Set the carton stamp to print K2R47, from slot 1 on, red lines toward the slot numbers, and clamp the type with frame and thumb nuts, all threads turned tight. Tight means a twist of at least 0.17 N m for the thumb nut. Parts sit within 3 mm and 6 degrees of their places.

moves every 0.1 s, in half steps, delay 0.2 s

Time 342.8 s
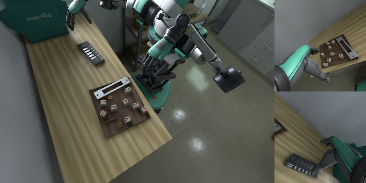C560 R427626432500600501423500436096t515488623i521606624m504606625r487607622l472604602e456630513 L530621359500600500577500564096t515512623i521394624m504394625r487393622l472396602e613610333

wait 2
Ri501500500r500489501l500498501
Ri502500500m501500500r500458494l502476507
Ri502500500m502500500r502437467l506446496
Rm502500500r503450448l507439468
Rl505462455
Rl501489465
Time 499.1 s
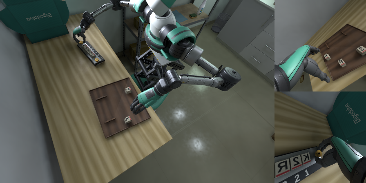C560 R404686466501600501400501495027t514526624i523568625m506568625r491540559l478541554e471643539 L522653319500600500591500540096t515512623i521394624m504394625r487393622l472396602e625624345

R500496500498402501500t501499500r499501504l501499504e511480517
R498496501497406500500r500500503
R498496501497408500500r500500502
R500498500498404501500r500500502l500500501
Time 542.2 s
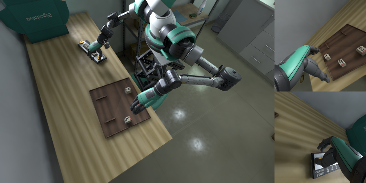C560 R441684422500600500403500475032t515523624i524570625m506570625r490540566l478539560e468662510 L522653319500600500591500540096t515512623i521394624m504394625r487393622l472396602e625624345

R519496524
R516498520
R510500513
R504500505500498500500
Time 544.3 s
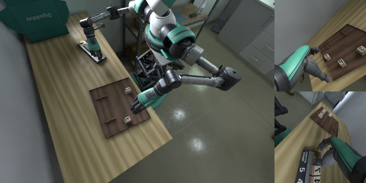C560 R445683427500600500549500413031t515524624i524570625m506570625r490540566l478539560e466653521 L522654319500600500591500540096t515512623i521394624m504394625r487393622l472396602e625624345

R500500500500494500500
hold
hold
hold
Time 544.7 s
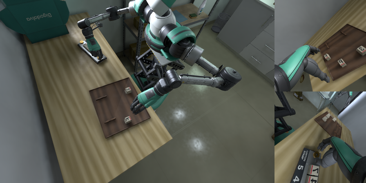C560 R445683427500600500557500418031t515524624i524570625m506570625r490540566l478539560e465653518 L522653319500600500591500540096t515512623i521394624m504394625r487393622l472396602e625624345

R500500500
R500506500
R500510500
R500512500
R500510500
R501510502500498500500t500504500i500495500m500495500
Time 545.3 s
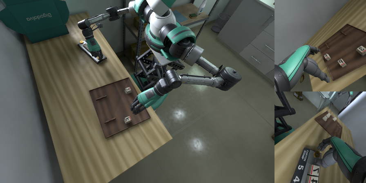C560 R445684427500600500557500418031t515524624i524570625m506570625r490540566l478539560e465654518 L522653319500600500591500540096t515512623i521394624m504394625r487393622l472396602e625624345

R501510502t500509500
R500510500i500494500m500495500
R500508500t500497500i500494500m500495500
R502506499500502500500t499500500i500499500m499500500
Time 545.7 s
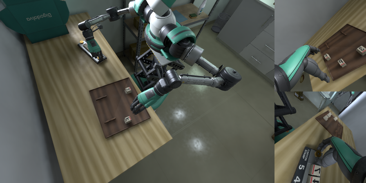C560 R445687427500600500558500418025t515526624i524566626m506567625r490540566l478539560e465655518 L522653319500600500591500540096t515512623i521394624m504394625r487393622l472396602e625624345

R502506499500508500500t501511497i499495498m500497498r500500499l501500499
R500502500500514500500t502523494i498492497m500494497r500500497l501500497
R500500500500520500500t503528490i498489496m500490495
R500500500500526500500t503526491m499490496r500500497l501500497
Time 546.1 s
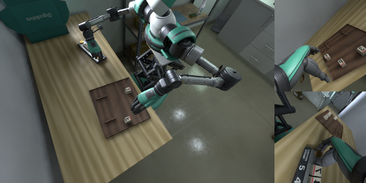C560 R445688427500600500556500417022t515526624i524563625m506564625r490540566l478539559e466655518 L522654319500600500591500540096t515512623i521394624m504394625r487393622l472396602e625624345

R502500499500530500500m499489496r500500497l501501497
R499500498500530500500e507494525
R499500498500530500500t506525491m500488496r500500497l500500498
R499500498500528500500r500500497l500500498
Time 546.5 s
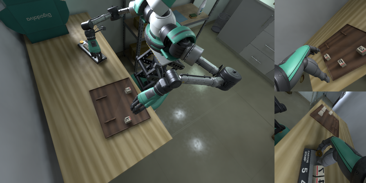C560 R445688428500600500539500408019t513529624i524563625m506564624r490540562l479539556e467655522 L522653319500600500591500540096t515512623i521394624m504394625r487393622l472396602e625624345

R499500498500522500500
R500500500500514500500t510525492m499487495r500501498l500501498
R500500500500512500500
R500500500500512500500t512524491m499486494l500501499
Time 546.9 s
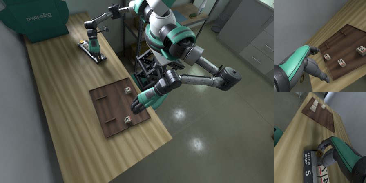C560 R445688427500600500521500402018t510530623i524562625m507565625r491540558l479540553e469654526 L522653319500600500591500540096t515512623i521394624m504394625r487393622l472396602e625624345

R500500500500500500500t513524491i498490497r499501499l500501499
hold
hold
Rt513524491r500502499l500501500
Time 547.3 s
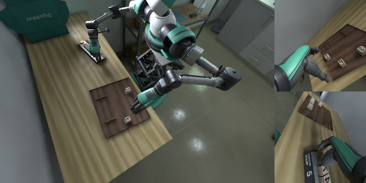C560 R445688427500600500516500401018t510530623i524562625m506565625r490541557l479541551e469654527 L522653319500600500591500540096t515512623i521394624m504394625r487393622l472396602e625624345

hold
Rt514524491
R500498500500492500500
R499498498500476500500t514523492
R498498497500468500500t506512497i499495499m500494498
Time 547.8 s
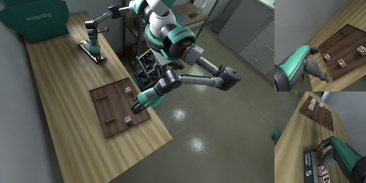C560 R445688427500600500518500402018t512530624i524562625m506565625r490543556l478542551e469654527 L522653319500600500591500540096t515512623i521394624m504394625r487393622l472396602e625624345

R499498498500468500500t497500500i500499500m500501500
R500498500500478500500t496500499i500500499m500502500
Rt497499499i500501499m500502500
R500488500500498500500t498499499i500502499m500502500
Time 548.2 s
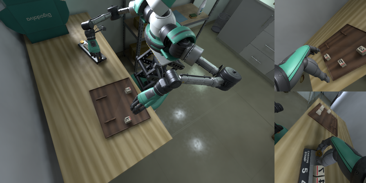C560 R445688427500600500540500408021t514528624i525563626m506566625r490543556l478542551e467655522 L522653319500600500591500540096t515512623i521394624m504394625r487393622l472396602e625624345

R500468500i500501500
R502440503t500494500i499507500m500507500r500498502l500499502
R507418512t502488501i499513501m500512500r500499504l500499503
R515412529t502484501i499517501m500516500r500497505l501498505
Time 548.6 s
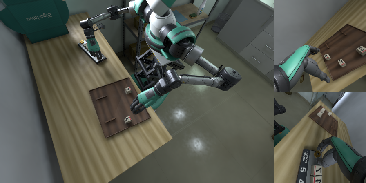C560 R445683427500600500542500409025t512526623i525566625m506568625r490543556l478542551e466654521 L522653319500600500591500540096t515512623i521394624m504394625r487393622l472396602e625624345

R525418551t502488500m500511500r500499506l500499503
R532428566i500507500r500500504l501498503
R536440571t501497500r500501503l501499503e519464564
R531454562r500500502l501499503
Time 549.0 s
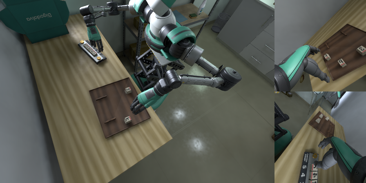C560 R449665435500600500542500409057t514511624i524583626m506584625r490540562l478540556e465648525 L522654319500600500591500540096t515512623i521394624m504394625r487393622l472396602e625624345

R523468548502500499500r500500502
R514482527
R506492511r500500501l500500501
hold
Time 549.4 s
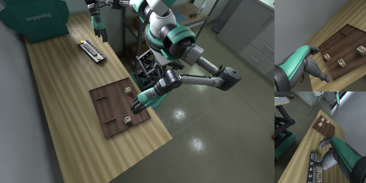C560 R454656447500600500542500409061t515509624i524584626m506585625r490541565l479539559e470642537 L523653319500600500591500540096t515512623i521394624m504394625r487393622l472396602e625624345

hold
hold
hold
hold
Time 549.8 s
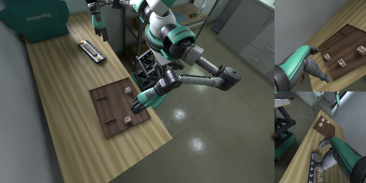C560 R455655448500600500542500409061t515509624i524584626m506585625r490541566l479539560e470641538 L522653319500600500591500540096t515512623i521394624m504394625r487393622l472396602e625624345

hold
hold
hold
hold
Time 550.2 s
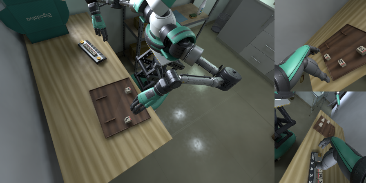C560 R455655448500600500542500409061t515509624i524584626m506585625r490541566l479539560e470641538 L522653319500600500591500540096t515512623i521394624m504394625r487393622l472396602e625624345

done
